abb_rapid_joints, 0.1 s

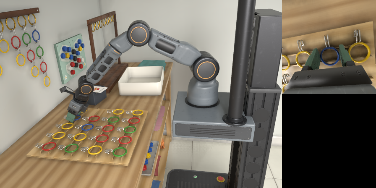R joints -11 53 83 -20 15 29, 674 102 33, 50 1 -87, 0 -100 -1, 54. Torso joints 469. Base. Camera 96 1028 580, 22 -89 -40, -98 -21 -7
MoveAbsJ [-10.9,52.8,83.4,-19.5,15.1,28.6], vmax, fine, tool0;
g_MoveTo 54.5;
Set_torso [469.0];
Set_base [0.0,0.0,0.0];

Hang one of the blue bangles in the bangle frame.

MoveAbsJ [-10.9,51.2,83.9,-18.4,16.1,27.4], vmax, fine, tool0;
g_MoveTo 50.2;
